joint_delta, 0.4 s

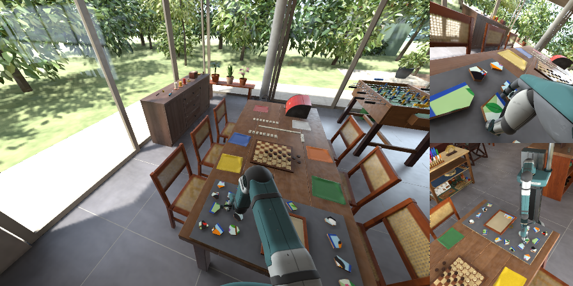R joints -13 73 96 -29 21, 611 158 788, 4 23 -97, 100 -6 2, 36, tips 15 12 124, 15 82 125, 6 44 67. Torso joints 778. Base. Camera 26 183 1744, 79 9 -61, 11 -99 0

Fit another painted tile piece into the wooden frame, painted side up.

R508541534336764481t501514499i500487499m500500496
